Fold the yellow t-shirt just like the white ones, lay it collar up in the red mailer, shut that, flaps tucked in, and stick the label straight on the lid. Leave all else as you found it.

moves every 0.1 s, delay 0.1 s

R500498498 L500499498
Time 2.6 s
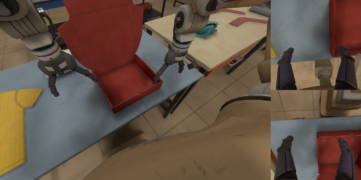C556 R532591329500600500411500455126t500426646i500574647e584512325 L437582307500600500590500545126t500575646i500426647e411501260 E473556

E509498
E531494
R499499499 E563489
E596483
E623479
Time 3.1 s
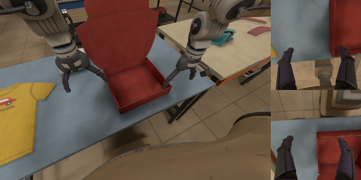C553 R559592313500600500402500482126t500426646i500574647e607513295 L461583319500600500598500517126t500575646i500426647e423502281 E490553

E638476
E641475
E631477
E609481
E575487
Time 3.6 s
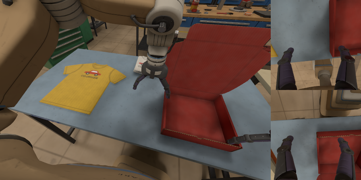C546 R597595250500600500413500550126t500426646i500574647e622516205 L526585318500600500587500450126t500575646i500426647e472505313 E529546

hold
hold
hold
hold
hold
hold
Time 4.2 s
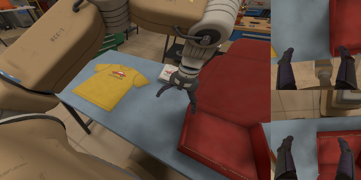C545 R599595240500600500418500558126t500426646i500574647e619516193 L535586314500600500582500442126t500575646i500426647e481505315 E535545

hold
E494498
E472493
E439486
E406479
E382474
E375473
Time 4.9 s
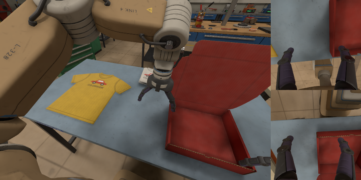C540 R589597274500600500404500527126t500426646i500574647e624518236 L504588322500600500596500473126t500575646i500426647e452507305 E515541

E387475
E414481
hold
hold
hold
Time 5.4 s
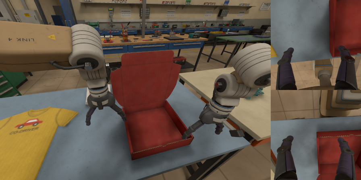C535 R560599308500600500401500484126t500426646i500574647e608520289 L463590317500600500599500515126t500575646i500426647e424509279 E491535

hold
hold
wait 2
B500501500
B501509500
B503521500
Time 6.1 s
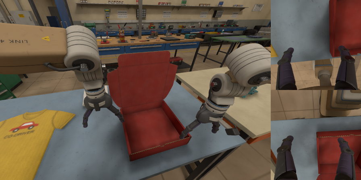C535 R559599309500600500401500484126t500426646i500574647e607520290 L461590316500600500599500516126t500575646i500426647e423509279 E490535

B505533500
B506544499
B507552499
B508558500
B509562500
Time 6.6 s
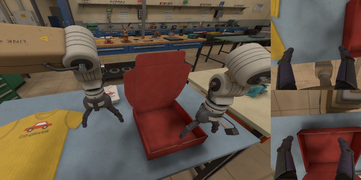C535 R559599309500600500401500484126t500426646i500574647e607520290 L462590316500600500599500516126t500575646i500426647e422509279 E490535

L499499499 B509562499
B508558499
B507554500
B506545500
B505533500
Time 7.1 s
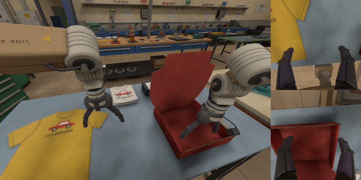C535 R560599309500600500401500484126t500426646i500574647e611520290 L463590316500600500599500516126t500575646i500426647e426509279 E490535

B503521500
hold
hold
hold
hold
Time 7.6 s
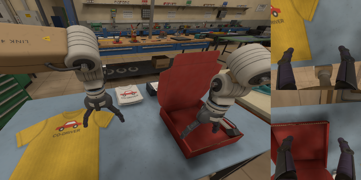C535 R560599309500600500401500484126t500426646i500574647e607520290 L462590316500600500599500516126t500575646i500426647e423509279 E490535

hold
hold
hold
hold
B500500503
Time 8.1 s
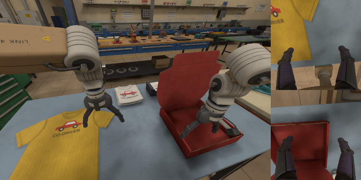C535 R560599309500600500401500484126t500426646i500574647e607520290 L462590316500600500599500516126t500575646i500426647e423509279 E490535

B500500513
B500500525
B500500536
B500500547
B500500557
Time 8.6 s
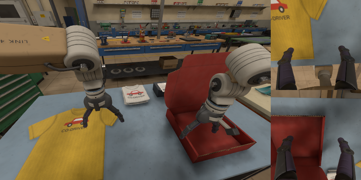C535 R559599309500600500401500484126t500426646i500574647e607520290 L462590316500600500599500516126t500575646i500426647e423509279 E490535

B500500565
B500500572
B500500575
B500500576
B500500576
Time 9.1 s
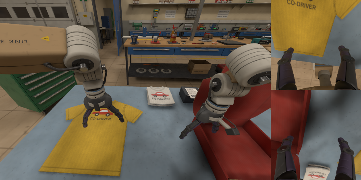C535 R559599309500600500401500484126t500426646i500574647e609520287 L462590316500600500599500516126t500575646i500426647e425509281 E490535

B500500572
B500500569
B500500560
B500500553
B500500543
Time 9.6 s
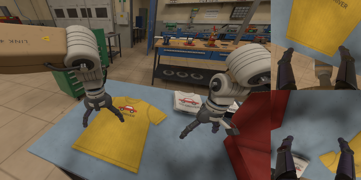C535 R560599309500600500401500484126t500426646i500574647e608520290 L462590316500600500599500516126t500575646i500426647e423509279 E490535

B500500530
B500500519
hold
hold
R497499504501496499500t500502500i500498500e493494503 L500500497500501500500t500498500i500503500 B500500500
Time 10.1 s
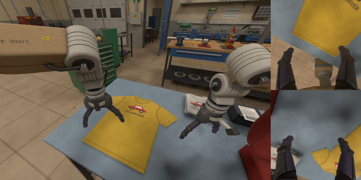C535 R559599309500600500401500483126t500426646i500574647e607520290 L462590316500600500599500516126t500575646i500426647e423509279 E490535

R493498509501492498500t500512500i500488500e486489506 L501501496500502500500t500488500i500512500
R491498512501491497500e483488507 L502502496501502500500t500488500i500512500e502497499
R492498513502490497500t500510499i500489499e483487506 L502502495501502500500t500489500i500511500e503496498
R492499514503488497500t500507499i500490499e482487505 L503502495500502500500t500493500i500511500e502499499
R491499514503488497500t500506500i500489500e481487505 L503503495500503499500t500494500i500511500e501502501
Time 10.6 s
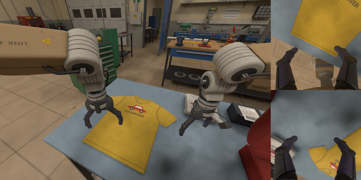C535 R556599316505600503406505466102t500440646i500558647e599514293 L464591315500600500599500513102t500560646i500441647e424508278 E490535

R491498515502488497500t500506500i500488500e479487505 L503503494501503499500t500495500i500511500
R491498516502487497500t500506500i500487500e479488505 L503503494501503500500t500494500i500511500
R490499517503486497500t500507500i500488500e479492506 L504503494501503500500t500493500i500511500
R490499517503485496500t500508500i500488500 L504503494500503500500t500492500i500511500
R490499517503485496500t500508500i500488500 L504504494500504500500t500492500i500512500
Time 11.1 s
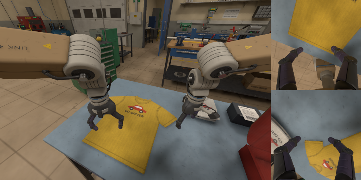C535 R552599326510599508418513444074t500450646i500541647e588508296 L466594312500600501600500507075t500550646i500458647e424509279 E490535

R490498517503485496500t500508500i500495500 L504504494501504500500t500492500i500511500
R489498518503484496500t500508500i500495500 L504504493501504500500t500492500i500505500
R489499518503483496500t500508500i500496500 L504503493501504499500t500493500i500504500
R489499519503482496500t500504500i500499500 L505504494501504499500t500489500
R489499519504482496500t500506499i500489498 L505504493500504500500t500495499i500512498
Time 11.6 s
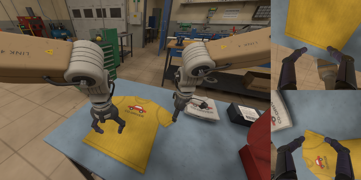C535 R546599337514598516441521422054t500462646i500532647e578508299 L469597310501600503600499499053t500537647i500468647e424510279 E490535

R490499518504482495500t500504500i500499500 L506504493500504500500t500496500i500501500
R490499518504482495500t500505500 L506504493501504500500t500493499i500508498
R489499518503482496500t500502500i500499500 L505505492501504500500t500497500i500496500
R490499518503482496500t500510498i500485496 L504505492501504500500t500499500
R490499518504481495500t500502500i500501500 L505505493501504499500i500495501
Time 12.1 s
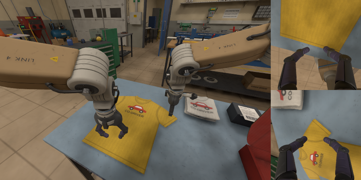C535 R541600349514595528476530408035t500471645i500523645e571509301 L473600306501600504600500490043t500531646i500471646e426511280 E490535

R490499517503481494500t500500501e488508505 L505504493501504499500
R490500517502482492500e484511507 L505504493501504500500
R491501517501483490500e478510506 L505505493500505500500
R490501517501484490500 L505505493500505500500
R490501516501484490500 L505505493501504500500
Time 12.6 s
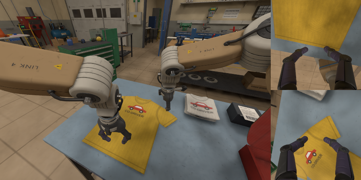C535 R536600358519592534509533406045t500468646i500530646e561512303 L475603303501600504599499483045t500531646i500469647e428512280 E490535

R491502515501483490500e479513505 L506504492501504500500
R492503515501483490500 L506504492501504500500
R492504515501484490500 L506504493501504499500
R491504514502484490500e481516503 L505504493501504499500e501507503
R492505512501485490500e485517503 L504504493500504500500e502508503
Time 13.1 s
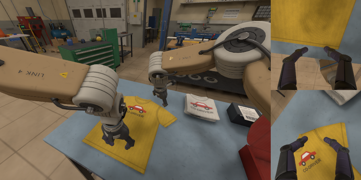C535 R532603368525588541543528414046t500468646i500531646e551519305 L479606300502600506597499476045t500531646i500469647e430514281 E490535

R493505512501485491500e486516503 L505504494500504500500
R494505512501486491500e486515502 L505504494501504500500
R494505511501486491500e488516502 L504504494501504500500
R494505510501486491500e491517502 L504504494501503500500
R494505510501487492500e492515501 L504503494501503500500
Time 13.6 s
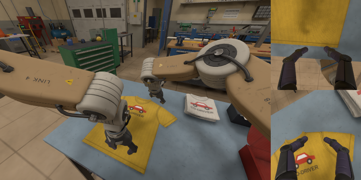C535 R529606375527583548569518430046t500468646i500531646e544526306 L482609297502600507595500469045t500531646i500469647e432516282 E490535

R495505509501488493500e493516502 L504503494500503500500
R495505508501488493500e494515502 L504503495500503500500
R496505507501488493500e495514502 L504503495501503500500
R496504507501489493500e496514501 L504502495501503499500
R496505506501490494500e496513501 L503502495500503499500
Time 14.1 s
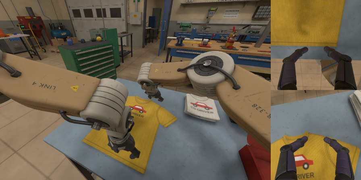C535 R526610381527579555586507449046t500468646i500531646e542533307 L484611295504600508593500463045t500531646i500469647e434517282 E490535

R497504506501491494500e498514501 L502502495500502500500
R497503505500491494500e497514501 L503502495500502500500
R498503504500492495500e499512501 L503502496501502500500
Re499506500
hold
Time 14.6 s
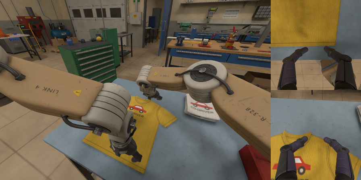C535 R525612384526577559591500459046t500468646i500531646e542538307 L485612293503600508592500460045t500531646i500469647e435518282 E490535

hold
R500499498500499500500
hold
R500498499
hold
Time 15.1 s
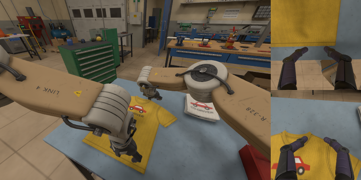C535 R525612384526577559592500460046t500468646i500531646e542537308 L485612293504600508592500460045t500531646i500469647e435518282 E490535

hold
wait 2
R500498497 L499498498
R500497496
L500498498
hold
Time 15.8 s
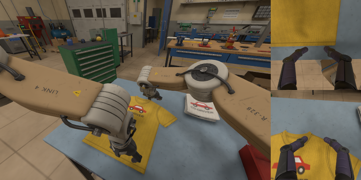C535 R525612383526577559592500460046t500468646i500531646e542537308 L485612293504600508592500460045t500531646i500469647e435517282 E490535

hold
R501500498 L500501499
R501503497 L501504500
R501506497 L502506500
R502507497 L502506500
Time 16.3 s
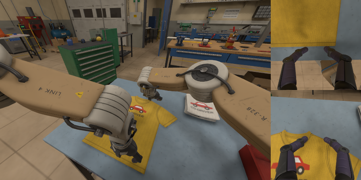C535 R525614383526577559592500460046t500468646i500531646e543538308 L486614293503600508592500460045t500531646i500469647e436519282 E490535

R502507497 L502507499
R501508497 L502508499
R501508498 L501509500
R501509498 L500509500
R500509498 L500509499
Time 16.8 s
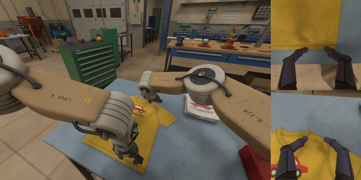C535 R526619382526577559592500460046t500468646i500531646e543541308 L487619294503600508592500460045t500531646i500469647e438522283 E490535

R500508498 L500509499
R500508498 L499508499
R500507498 L499507498
R500505498 L500506499
R500504498e498510500 L500504499
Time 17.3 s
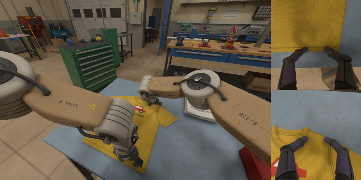C535 R526624382526577559592500460046t500468646i500531646e542545308 L487624294503600508592500460045t500531646i500469647e439526284 E490535

R500502499e499510500 L499502499
hold
hold
Rt500501500i500499500 Lt500499500i500501500
Rt500507498i500490498 Lt500493499i500510498
Rt500516496i500477494 L500501499t500485496i500522494
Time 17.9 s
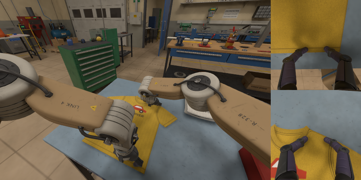C535 R526625383526577559592500460042t500470646i500529646e543546308 L487624294504600509592500460042t500530646i500471646e439526284 E490535

Rt500524492i500466487 Lt500476492i500533487
Rt500520493i500473489 Lt500481494i500526490
Rt500511497i500487495 L499499498t500491498i500512496
Rt500502501i500498501 L499498498t500500501i500499502
Rt500493503i500510505 Lt500508503i500488505
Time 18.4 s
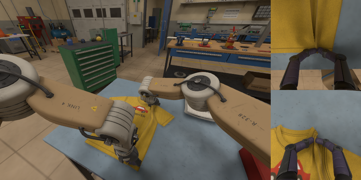C535 R526625383526577559592500460002t500488642i500506640e543546308 L487625294504600508592500460000t500512642i500495639e439526284 E490535

Rt500487504i500518506 Lt500513504i500481507
Rt500487504i500519506 Lt500513504i500481506
Rt500489503i500514504
Rt500492502i500506502 Lt500506502i500490503
Rt500494501 Lt500505501i500491502
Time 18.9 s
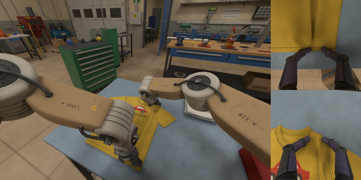C535 R526624383526577559592500460035t500473646i500525647e543546308 L487624294504600509592500460028t500524646i500479645e439526284 E490535

R500500498t500499500i500499500 Lt500502501i500496502
Rt500507498i500491497 Lt500501501i500496502
Rt500515496i500482494 Lt500498500i500501500
Rt500520493i500474489 Lt500494498i500507498
Rt500514495i500481493 Lt500490497i500513496
Rt500504500i500496500 Lt500488496i500517494
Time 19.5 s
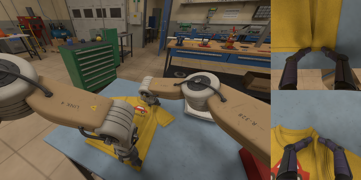C535 R526625382526577559592500460001t500488641i500506640e543546308 L487625294504600508592500460017t500519644i500485644e439526284 E490535

Rt500497503i500506505 Li500512496
Rt500497503i500507504 Lt500496499i500506499
Rt500496502i500507503 Lt500500501i500499502
Rt500495502i500507502 Lt500501502i500497503
Rt500495502i500507502 Lt500502502i500496503
